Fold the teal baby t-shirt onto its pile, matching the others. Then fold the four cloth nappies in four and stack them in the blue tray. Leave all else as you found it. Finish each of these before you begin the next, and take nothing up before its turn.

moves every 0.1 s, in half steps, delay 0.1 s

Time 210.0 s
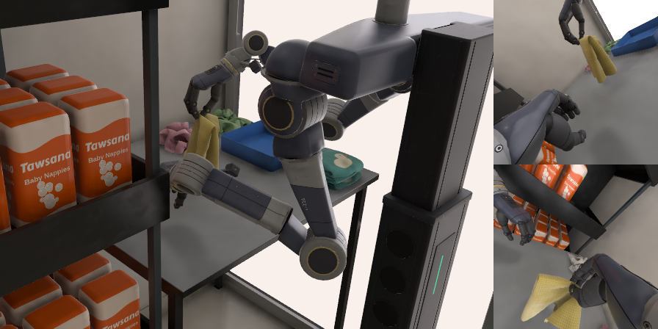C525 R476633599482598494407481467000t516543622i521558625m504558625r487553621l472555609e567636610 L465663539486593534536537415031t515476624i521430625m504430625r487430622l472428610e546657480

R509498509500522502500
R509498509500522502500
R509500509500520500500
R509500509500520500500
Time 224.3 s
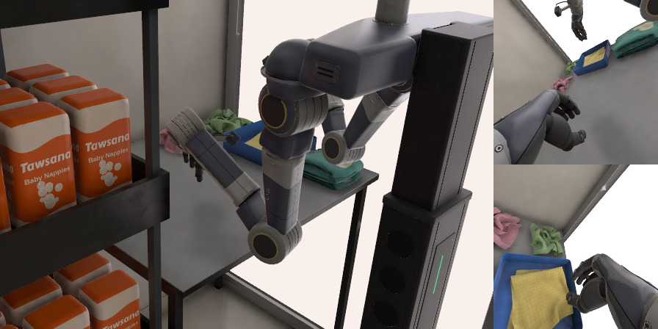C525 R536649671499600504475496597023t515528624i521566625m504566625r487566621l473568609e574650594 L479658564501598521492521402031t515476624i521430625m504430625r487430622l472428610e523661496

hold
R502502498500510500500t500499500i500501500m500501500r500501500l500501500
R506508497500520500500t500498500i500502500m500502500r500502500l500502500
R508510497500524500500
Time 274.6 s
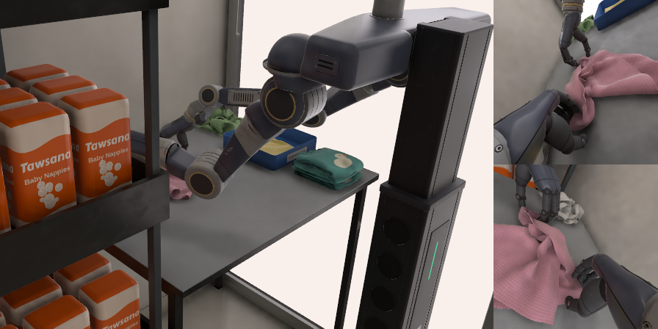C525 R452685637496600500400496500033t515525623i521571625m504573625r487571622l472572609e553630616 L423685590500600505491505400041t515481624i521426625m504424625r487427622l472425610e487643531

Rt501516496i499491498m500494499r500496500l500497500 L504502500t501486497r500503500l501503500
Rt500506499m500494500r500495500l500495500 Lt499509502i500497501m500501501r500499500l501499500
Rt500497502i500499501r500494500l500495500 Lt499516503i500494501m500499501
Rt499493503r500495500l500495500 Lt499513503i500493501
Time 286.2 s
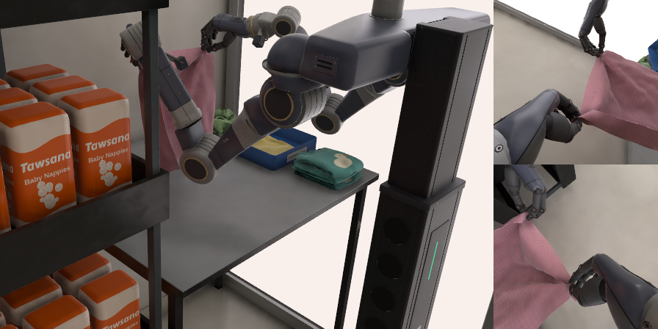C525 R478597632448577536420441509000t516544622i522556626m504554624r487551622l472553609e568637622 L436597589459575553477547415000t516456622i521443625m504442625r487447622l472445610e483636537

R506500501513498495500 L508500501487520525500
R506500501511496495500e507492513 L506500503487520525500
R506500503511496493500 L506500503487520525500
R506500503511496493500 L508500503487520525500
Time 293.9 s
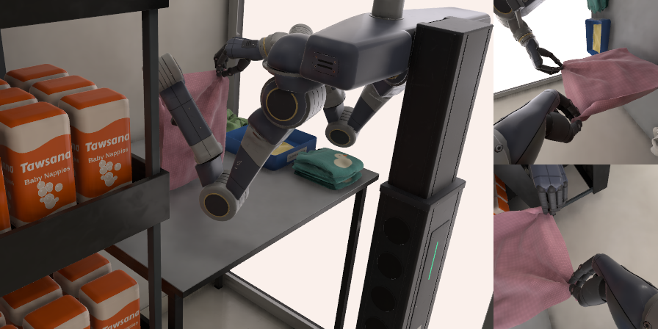C525 R489610624456578544412454493000t516544622i522556626m504554624r487551622l472553609e577644619 L446611581434544562432501427000t516456622i521443625m504442625r487447622l472445610e495651522

R478464524507500507500 L474466522505506527500
R478466524507500507500 L474468524507506527500e486488517
R475466526507500509500 L474470524507506529500
R478470524507500507500 L478472522505506527500
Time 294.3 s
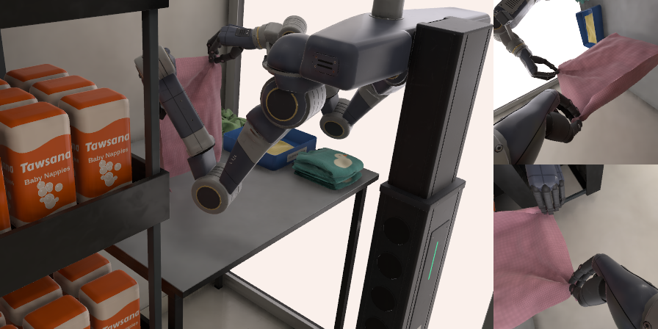C525 R483603630452573548414449491000t516544622i522556626m504554624r487551622l472553609e574640622 L440603586431527567429490430000t516456622i521443625m504442625r487447622l472445610e491648525

R489480513 L489482511503504514500
R500492504502500502500 L498492502502502504500
hold
hold
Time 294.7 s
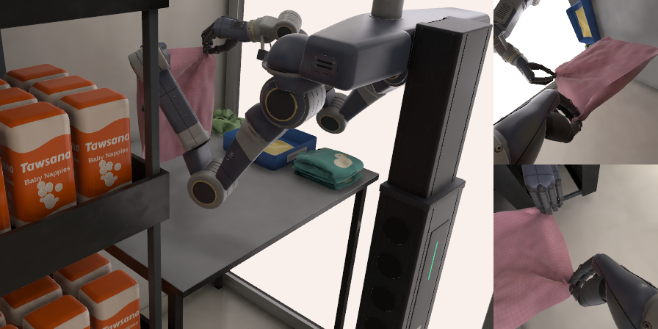C525 R479598633449570551416447489000t516544622i522556626m504554624r487551622l472553609e572637624 L436599590430518570428483433000t516456622i521443625m504442625r487447622l472445610e489646526

hold
hold
R500500504 L500500502500502500500
R484500525 L490500517500512498500
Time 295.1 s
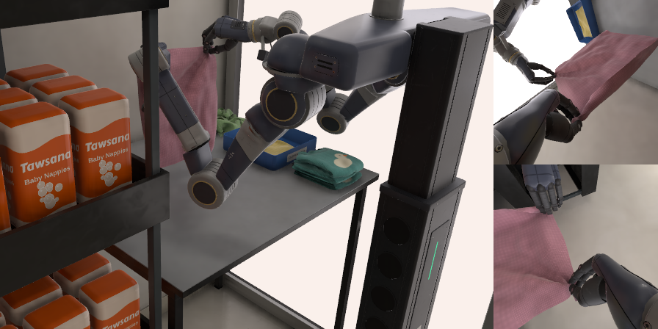C525 R480598633449570551416447489000t516544622i522556626m504554624r487551622l472553609e572637624 L437599590430517570428483432000t516456622i521443625m504442625r487447622l472445610e489646526

R465500549 L479498534498520496500
R458500558 L474498540498524496500
R462502555 L476500538498524496500
R471502545e496482516 L481502530500524496500
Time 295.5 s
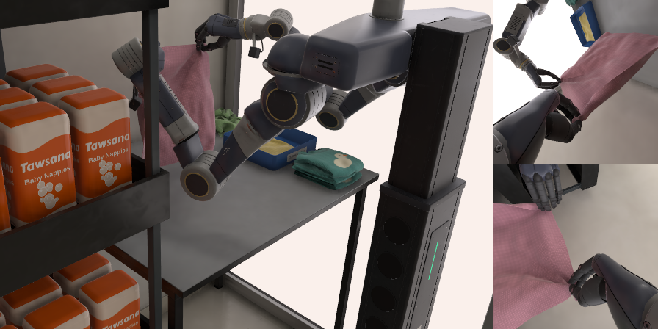C525 R473599642450570551416447489000t516544622i522556626m504554624r487551622l472553609e571634626 L433599596440520578420485442000t516456622i521443625m504442625r487447622l472445610e483642528

R478500540 L487500525500522496500
R481502534 L490502523500518496500
R483504530 L492504521500516496500
R487506527 L494504518499516494500
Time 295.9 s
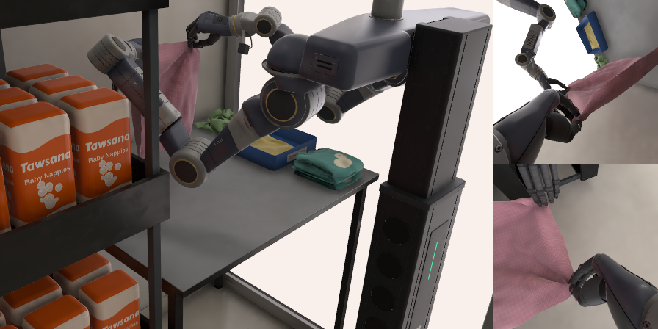C525 R466600651450570551416447489000t516544622i522556626m504554624r487551622l472553609e570631629 L429600603455521587411487456000t516456622i521443625m504442625r487447622l472445610e478636531

R492504521 L496504516498514496500
R498504518 L499506512500510498500
R501506512 L503506508500508496500
R503508508 L506506505498506496500
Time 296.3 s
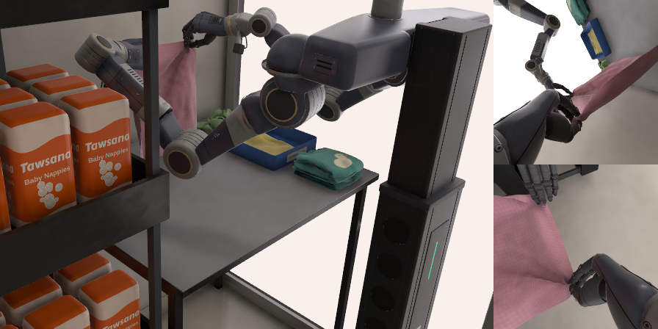C525 R464601657449570551416447489000t516544622i522556626m504554624r487551622l472553609e569630630 L428601607465523591406490466000t516456622i521443625m504442625r487447622l472445610e475632532

R508510505 L506508503496506498500
R516514498498500498500 L512514497496504498500
R523518490496500496500 L517518492494500495500
R528524483494500495500 L523522486491500493500
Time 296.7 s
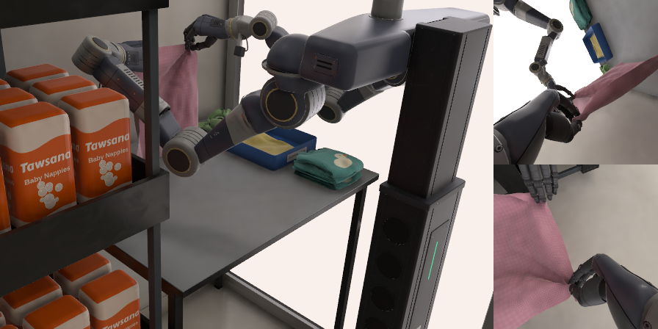C525 R465604658450570550416448489000t516544622i522556626m504554624r487551622l472553609e571631629 L429604608469526592405492470000t516456622i521443625m504442625r487447622l472445610e474631533

R532526477493500493500 L526526482489500493500
R533526475491500491500 L526526480489500491500
R531524475493500493500 L524524480489500491500
R529524473493500493500 L524522478489498491500
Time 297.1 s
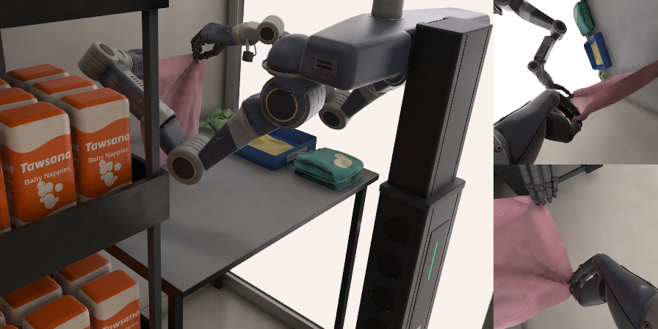C525 R472610653453575546413451492000t516544622i522556626m504554624r487551622l472553609e574636628 L434610604471534589405496470000t516456622i521443625m504442625r487447622l472445610e477635531

R529522473493500493500 L524520478489496491500
R529520473495500493500 L524518478489496491500
R529520473495500493500 L524518478489496491500
R529520471495500493500 L524520476489496491500
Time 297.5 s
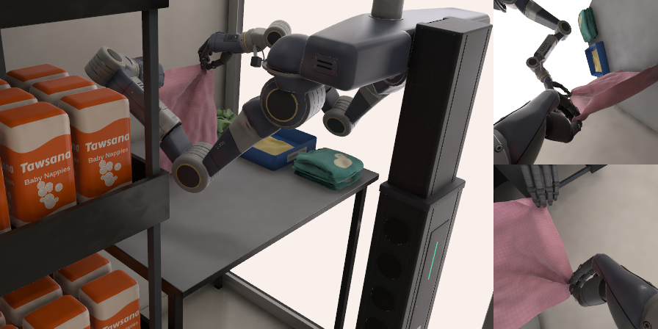C525 R478615648457579543411455494000t516544622i522556626m504554624r487551622l472553609e578640625 L439615600471544585405500468000t516456622i521443625m504442625r487447622l472445610e480639529

R529520471493498491500 L525520474489496491500
R529518469493498491500 L525518474489494489500e512516483
R531518469495498493500 L527516474489494489500e509516473
R533518467495498493500 L527516472489494489500e507516467
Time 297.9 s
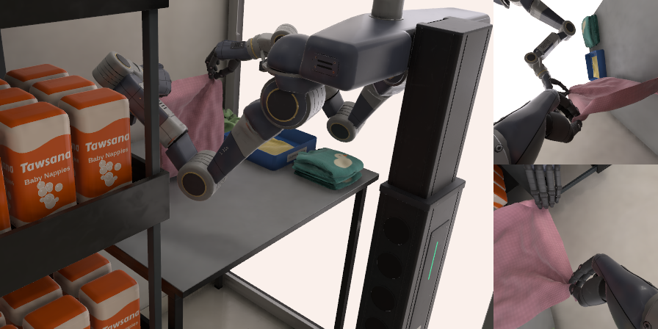C525 R484620641461584539409460495000t516544622i522556626m504554624r487551622l472553609e580643622 L444620594472553580407504464000t516456622i521443625m504442625r487447622l472445610e483643526

R534518465493498491500 L529516471489492489500e509516469
R534518465493498491500 L529516471489492489500e513518475
R533516469495498493500 L527514472489492489500e512514477
R522508480496500496500 L518508482e506508484
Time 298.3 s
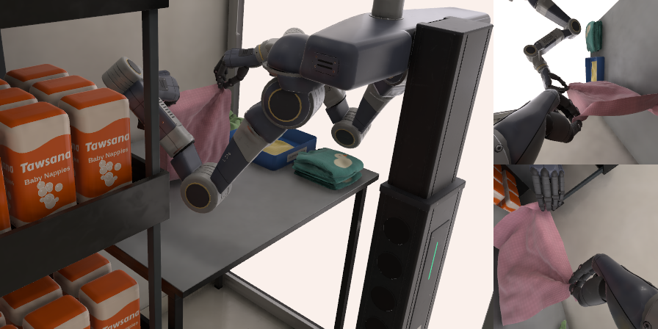C525 R491624634465587534407465495000t516544622i522556626m504554624r487551622l472553609e583646619 L450624588472561574409509458000t516456622i521443625m504442625r487447622l472445610e486647519

L509502493498498498500
hold
R500500500
hold
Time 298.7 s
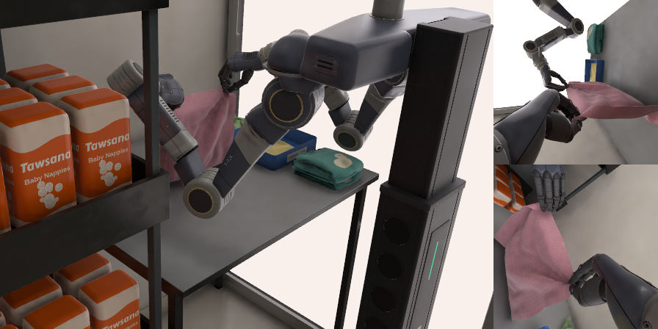C525 R494625632467588533406466496000t516544622i522556626m504554624r487551622l472553609e584647618 L452626586472564571411511456000t516456622i521443625m504442625r487447622l472445610e487648517

hold
hold
hold
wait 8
R513510487498500498500 L511510487494496495500
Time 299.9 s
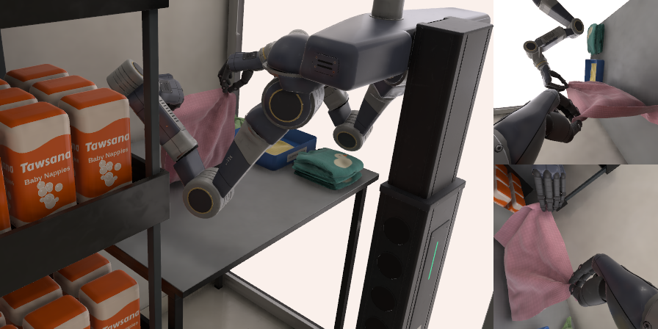C525 R494625632467589533406467496000t516544622i522556626m504554624r487551622l472553609e584647618 L452626586472564571411511456000t516456622i521443625m504442625r487447622l472445610e487648517

R523522474 L520520476491492491500e514512481
R525526468498500498500 L523524472489490489500e517514472
R525524468496500496500 L523524472489490489500e518514476
R525526468496500496500 L523524474489488489500
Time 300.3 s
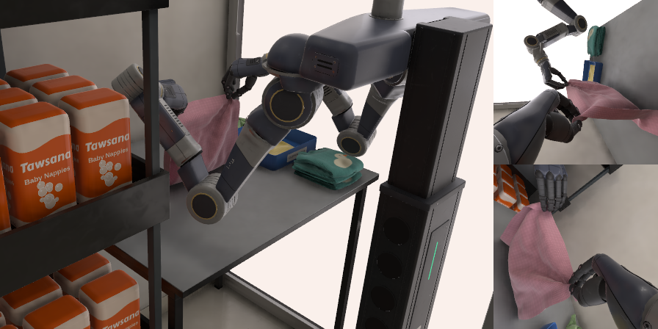C525 R497629627468589532405468496000t516544622i522556626m504554624r487551622l472553609e587650613 L455630582473570566414513451000t516456622i521443625m504442625r487447622l472445610e490650514

R523528470496500496500 L523526474489488489500
R523528472494500495500 L523526474489488489500
R523526472494500495500 L521526474489488489500
R523526470496500496500 L521526474487486489500
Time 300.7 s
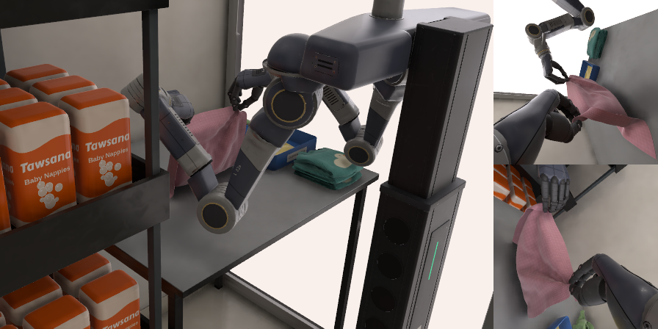C525 R502635621471591529404471497000t516544622i522556626m504554624r487551622l472553609e591654606 L460636576473577558420516442000t516456622i521443625m504442625r487447622l472445610e496654511

R523528472496500496500 L521526474487486487500
R521528472494500495500 L521528474489484487500
R521530474495500493500 L523528474489484489500
R521530474497498494500 L520528476487484489500
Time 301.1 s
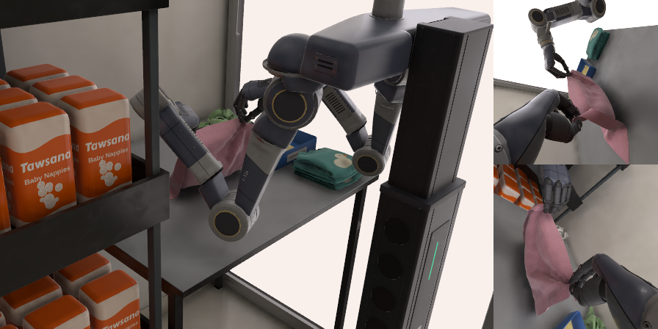C525 R507642615474593526404474498000t516544622i522556626m504554624r487551622l472553609e596658598 L464642570475584548429518432000t516456622i521443625m504442625r487447622l472445610e502657508

R521530474496498496500 L520528476487484489500
R521530474494498495500 L521528474489482487500
R521530474495498493500 L521528474489480487500
R521530474495498493500 L518530476487480489500
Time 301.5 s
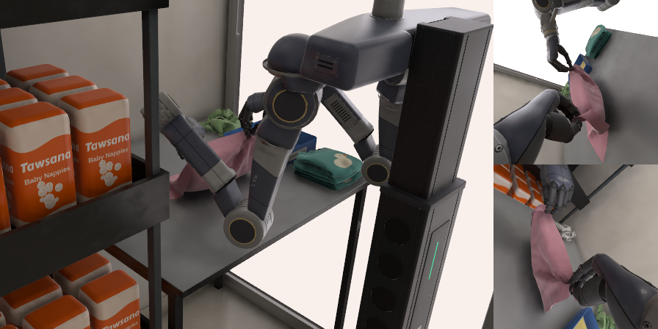C525 R511649609478595522403478498000t516544622i522556626m504554624r487551622l472553609e600660588 L469649564478590537440518422000t516456622i521443625m504442625r487447622l472445610e511659506

R521532474495498493500 L518530478487480489500
R520532476497498494500 L518530478487478487500
R518528478496498496500 L518528478489480489500
R512518485 L512518485493488493500
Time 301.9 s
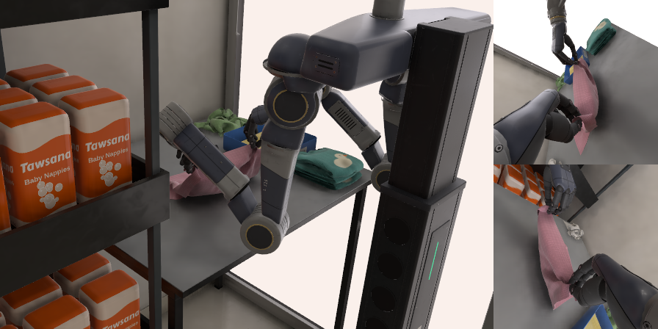C525 R516656603482597518402482497000t516544622i522556626m504554624r487551622l472553609e605661577 L473656559482595526455515412000t516456622i521443625m504442625r487447622l472445610e519660504

R505506494498500498500
hold
hold
hold
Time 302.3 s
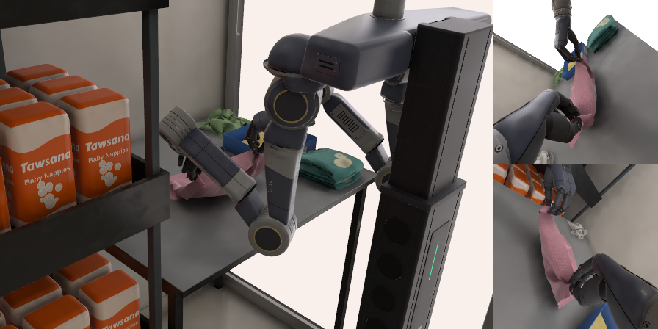C525 R517658601483597517401484497000t516544622i522556626m504554624r487551622l472553609e606660574 L474658557484596522460514409000t516456622i521443625m504442625r487447622l472445610e522661504

hold
R509512491496500500500 L507512489498492496500
R514528483492502497500 L512528483497486490500
R516534479492502497500 L512534479495484489500
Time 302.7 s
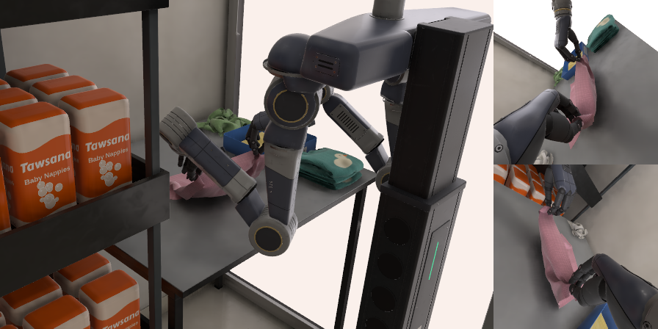C525 R517659601484597515401484497000t516544622i522556626m504554624r487551622l472553609e607660572 L475660557485597521462514409000t516456622i521443625m504442625r487447622l472445610e524661503

R516534479492502497500 L512532479495484489500
R516534481490502497500e511488447 L512532481495484489500
R516532481490502497500 L512532481495484487500
R516532481492502497500 L512532481493484487500
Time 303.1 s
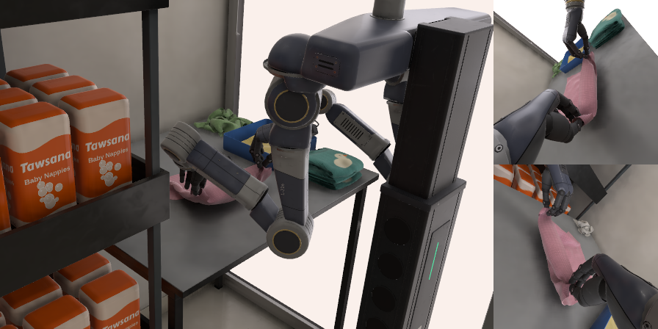C525 R521667596486599509401486499000t516544622i522556626m504554624r487551622l472553609e610658561 L478667552491598516474513404000t516456622i521442625m504441625r487447622l472445610e533660502

R516534479492500495500 L512534481493484489500
R516532479490500495500 L514532479495484489500
R516530481492502497500 L512530481497486490500
R513520487496502500500t501509496i498491496m500498499r500502500l500502500 L507520487499492494500t501493498i500507498m500504499r500498500l500499500
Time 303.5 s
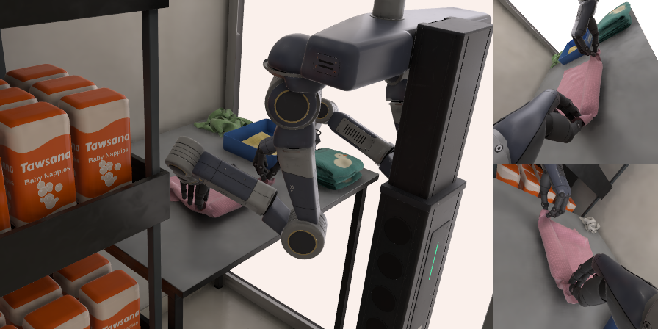C525 R524674592490599502401490501000t516544622i522556626m504554624r487551622l472553609e613655552 L480675548499599511487511401000t515456622i521442625m504441625r487447622l472445610e540659501

R509510493t500498500i499498498m500502500r500506500l500506500 L505510490t500504501i500500499m500499500r500494500l500494500
R506506497t499486502i499508500m500510501r500510499l501510500 L503504492t500514502i500494500m500494500r500489500l500490500
R506504499t500488503i500504500m500506501l500506500 L503504494t500512502i500496500m500497500r500493500l500494500
R506504497t500482502i500513501m500512501r500511500l500512500 L505504494t500517501i500488501m500490500r500491500l500489500
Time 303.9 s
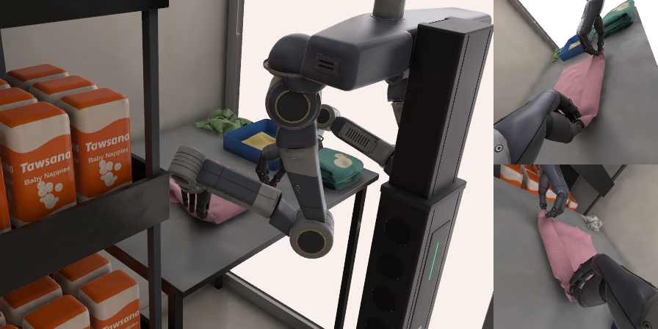C525 R526678590490599501401490502002t515541622i521557625m504558624r487556622l472558609e615653548 L481678546501599511491511401005t515461623i521442624m504440625r487441622l472439610e543659501

R506500497t500494501i500504500m500503500r500506500l500506500 L504500496498498500500t500506501i500496501m500497500r500496500l500495500
R502482502500508500500t500491500i500508500m500508500r500510500l501509500 L498482500500490500500t500508500i500492500m500492500r500491500l501491499
R497462508500516500500t500498500i500501500m500502500r500503500l500504500 L493462505500482500500t500502500i500498500m500497500r500496500l500497499
R497452512500518500500t500494500i500506500m500506500r500506500l500507500 L491452507500478500500t500505500i500495500m500495500r500494500l500494500
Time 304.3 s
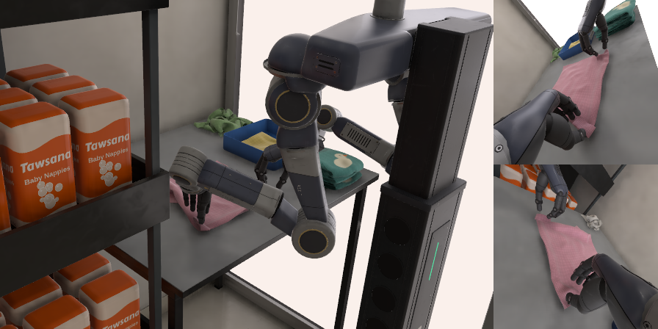C525 R526677590490599501401490504025t515527625i521567625m504567625r487567621l473568610e615653547 L482677545501599510494510401027t515474624i521433626m504433625r487433622l472430610e544659501

R497452514500518500500t500498500i500502500m500502500r500502500l500503500 L491452507500476500500t500503500r500497500l500497500
R495452514500518500500t500495500i500505500m500505500r500505500l500505500 L491452507500476502500t500504500i500496500m500496500r500496500l500496500
R492456515500518500500m500503500 L489456507500478502500
R483472530500520500500 L477470514500476500500
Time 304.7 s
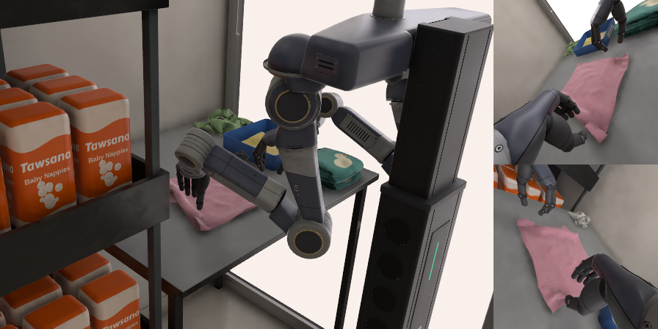C525 R525667593490600502402490518035t515522625i521572626m504572625r487572621l473574610e612656553 L479667547499599510512510401036t515479624i521428626m504427625r487427622l472425609e542659501

R469488545500524500500 L466486523500474500500
R463494553500524500500 L459496526500474500500
R462496557500524500500 L459496524500474500500
R462496555498524500500 L461496524500474500500
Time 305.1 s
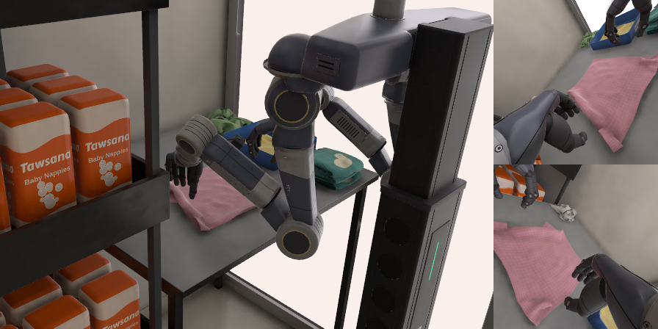C525 R519663601491600504406490534040t515519625i521574626m504574625r487575621l473576610e607660571 L472663551497600509530510405039t515480624i521426626m504426625r487425622l472424609e536660501

R465496553498524500500e473492610 L461494524500474500500
R465494553500524500500e470486596 L461494524500474500500
R462496555500524500500e466480579 L459496524500472502500
R461494552500524500500 L459496524500472502500
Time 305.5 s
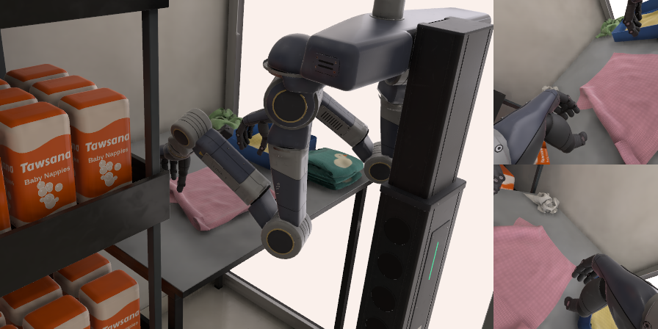C525 R511662614493600504414492551040t515519625i521574626m504574625r487575621l473576610e600659595 L463662556496600508549509413039t515480624i521426626m504426625r487425622l472424609e529661502

R463494553500526500500 L459494524500474500500
R465494553500526500500 L461494524500474500500
R467494551502522500500 L464494521500476500500
R479496530502514502500 L479496512500484500500
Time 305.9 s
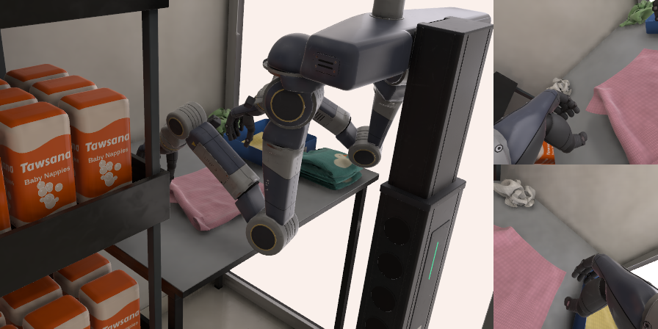C525 R502661626494600505425492566040t515519625i521574626m504574625r487575621l473576610e591654608 L453661562494600507566509425039t515480624i521426626m504425625r487425622l472424609e521660504

L494498503500494502500
hold
R504496498
R502498500
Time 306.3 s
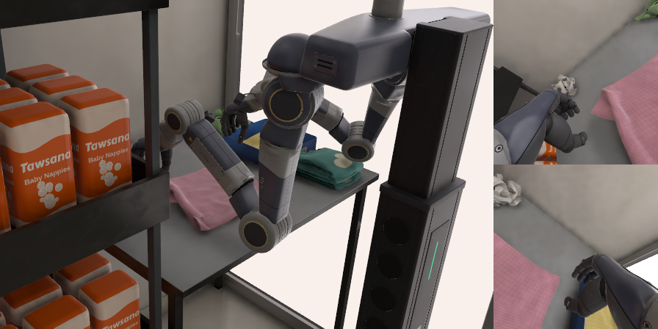C525 R499661630494600506430491571040t515519625i521574626m504574625r487575621l473576610e588652610 L450661563494600506571509430039t515480624i521426626m504425625r487425622l472424609e519660505

hold
R500500500
R500500500 L500502498
hold
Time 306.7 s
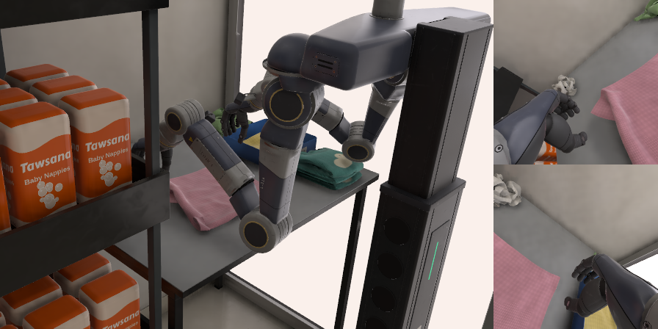C525 R499661630494600506430491571040t515519625i521574626m504574625r487575621l473576610e588652610 L450661564494600506571509430039t515480624i521426626m504425625r487425622l472424609e519660505

hold
hold
R494516501498498498500 L501516514498486498500m500501500
R486534501l500501500 L497534530498470496500r500501500
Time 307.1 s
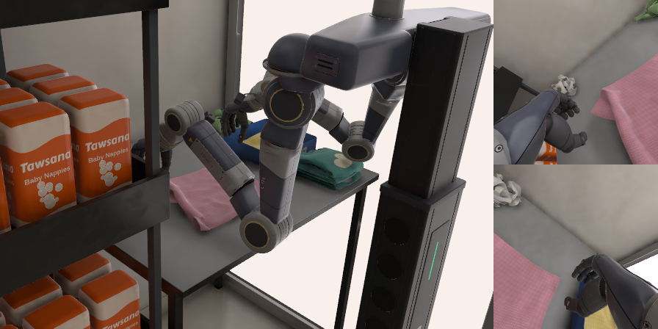C525 R498661630494600506430491570040t515519625i521574626m504574625r487575621l473576610e588652610 L450661564494600506572509431039t515480624i521426626m504426625r487425622l472424609e519660505

R482542502498498498500 L496540538498466498500
R482540502498498498500i500501500m500501500r500501500 L496540536498466498500i500501500l500501500
R482538500498498498500 L496538536498466498500t500499500
R482538500498498500500t500499500 L494538536498466498500
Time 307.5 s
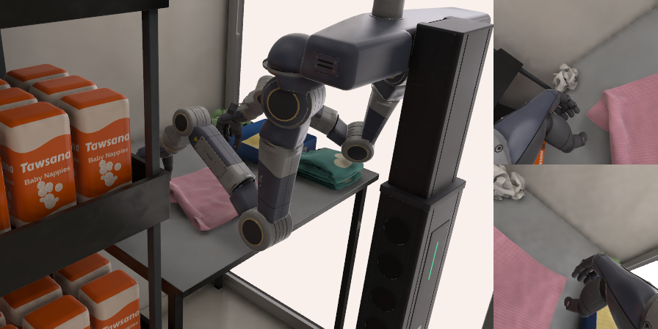C525 R494670630496600504428494569041t515519625i521575626m504575625r487575621l473577610e588652609 L449671571496600503587505451039t515480624i521427625m504426625r487426622l472424609e519660506

R482540502498498500500 L494538536500466500500
R484538502498498498500e495496508 L497536532500468500500
R490522501 L500522520500480500500
hold
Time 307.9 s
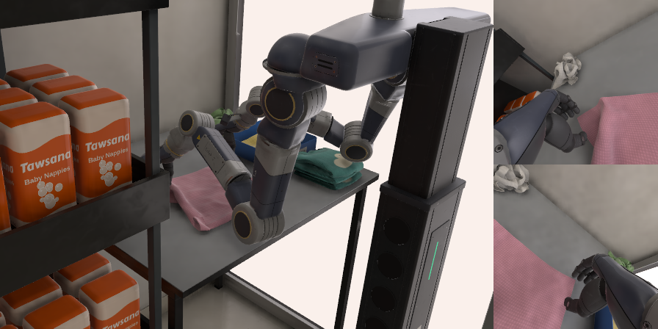C525 R490679631498600503427497568042t515519625i521575626m504575625r487575621l473577610e586652610 L448679579496600501596504473038t515480624i521427625m504426625r487426622l472424609e515659509

R502498496
hold
hold
hold
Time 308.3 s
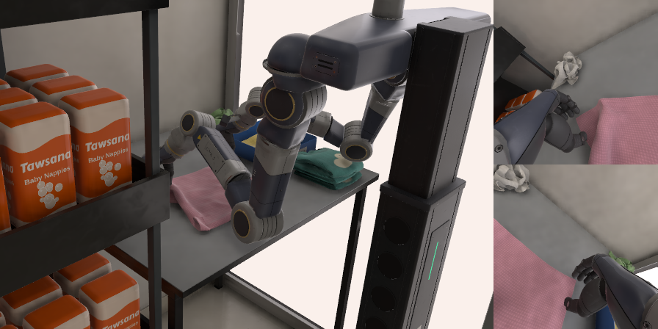C525 R490679631498600503427496568042t515519625i521575626m504575625r487576621l473577610e586652610 L448679579496600501597504474038t515480624i521427625m504426625r487426622l472424609e514659510

R502510498r500501500l500501500 L500508498
R502518498t500499500i500501500m500501500 L500518498
R502522498 L500522498500502500500
R502520498i500501500m500501500r500501500l500501500 L500522498
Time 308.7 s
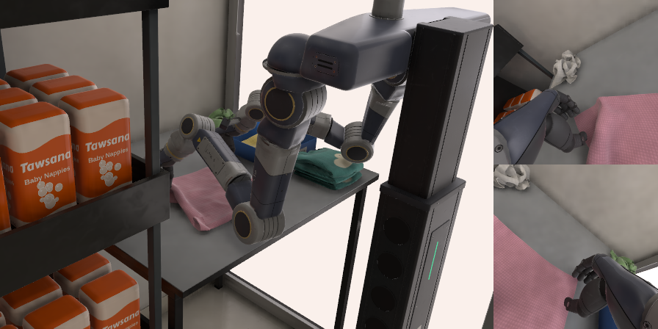C525 R490682631498600503427496568043t515518625i521575626m504576625r487576621l473578610e587652609 L447682579496600501596504474038t515479624i521427625m504426625r487426622l472424609e515659509

R504522498t500499500i500501500 L500522498
R504520498 L502520498
R502512498 L502510498500502500500
hold
